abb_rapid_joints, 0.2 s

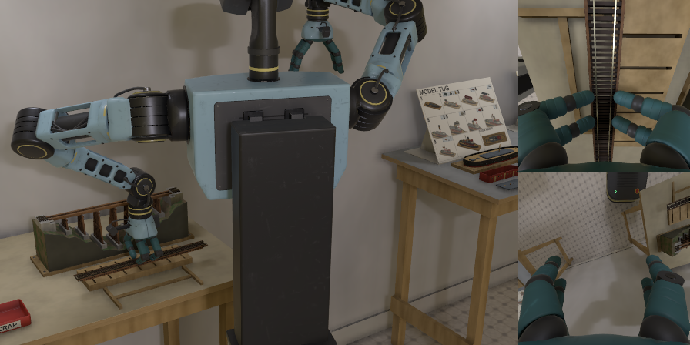R joints 136 40 -121 78 -57 99 121, 507 -258 492, 0 0 -100, 0 100 0, 112, tips 19 -66 131, 19 66 131, -19 66 131, -19 -66 131. L joints 72 65 -118 120 -123 57 86, 319 255 46, 0 0 -100, 94 33 0, 21, tips 19 19 108, 19 -19 108, -19 -19 108, -19 19 108. Torso joints 862. Base. Camera -1327 329 881, 92 -21 -34, -23 -97 0
T_ROB_R: MoveAbsJ [136.2,39.7,-121.2,78.1,-57.1,98.5,121.2], vmax, fine, tool0;
T_ROB_R: g_MoveTo 111.7;
T_ROB_R: Set_thumb [18.6,-65.8,131.2];
T_ROB_R: Set_index [18.6,65.7,131.2];
T_ROB_R: Set_middle [-18.6,65.7,131.2];
T_ROB_R: Set_ring [-18.6,-65.7,131.2];
T_ROB_L: MoveAbsJ [71.8,65.0,-118.0,119.9,-123.3,57.2,86.1], vmax, fine, tool0;
T_ROB_L: g_MoveTo 21.1;
T_ROB_L: Set_thumb [18.5,18.7,108.4];
T_ROB_L: Set_index [18.6,-18.7,108.2];
T_ROB_L: Set_middle [-18.6,-18.6,107.8];
T_ROB_L: Set_ring [-18.6,18.7,108.3];
Set_torso [861.9];
Set_base [0.0,0.0,0.0];

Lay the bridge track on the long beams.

T_ROB_R: MoveAbsJ [136.2,39.7,-121.3,78.1,-57.1,98.5,121.2], vmax, fine, tool0;
T_ROB_L: MoveAbsJ [77.3,66.3,-114.0,116.5,-112.6,61.2,76.3], vmax, fine, tool0;
T_ROB_L: g_MoveTo 6.4;
T_ROB_L: Set_thumb [18.5,14.6,106.3];
T_ROB_L: Set_index [18.6,-12.8,105.1];
T_ROB_L: Set_middle [-18.6,-13.7,104.8];
T_ROB_L: Set_ring [-18.6,12.7,105.0];
Set_base [0.0,-0.1,0.0];
